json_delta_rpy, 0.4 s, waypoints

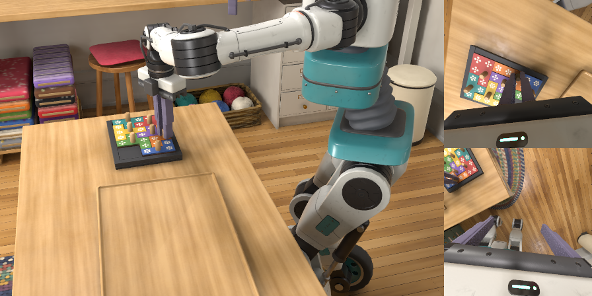R 358 -105 291, 0 0 -100, 0 -100 0, 128. L 454 231 41, 0 0 -100, -91 42 0, 13. Base. Camera -88 1368 767, 27 -80 -53, -95 -32 0

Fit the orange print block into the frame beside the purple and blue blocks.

{"left": {"position": {"x": 0.0, "y": 0.1, "z": 0.0}, "rotation": {"roll": -0.1, "pitch": 0.0, "yaw": 0.0}, "grip": 0.18}, "base": {"forward": -0.1, "left": -0.1, "turn_left": 0.0}}
